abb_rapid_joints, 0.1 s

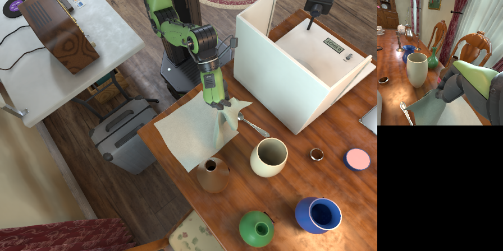R joints 38 16 86 -82 49, 682 -302 240, 30 21 -93, 68 -73 5, 0, tips 12 36 124, 18 44 123, 6 45 63, -10 43 56. Torso joints 741. Camera 950 -541 983, -37 12 -92, 61 78 -14
MoveAbsJ [37.8,15.9,86.4,-82.3,48.8], vmax, fine, tool0;
g_MoveTo 0.0;
Set_thumb [12.5,35.9,124.2];
Set_index [18.1,44.3,123.3];
Set_middle [6.5,44.8,62.8];
Set_ring [-10.2,43.4,55.7];
Set_torso [741.5];

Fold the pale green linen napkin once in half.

MoveAbsJ [33.5,17.6,87.6,-79.5,43.4], vmax, fine, tool0;
Set_thumb [20.6,74.7,104.2];
Set_index [25.7,11.1,99.6];
Set_middle [6.5,44.8,62.7];
Set_ring [-10.2,43.5,55.7];
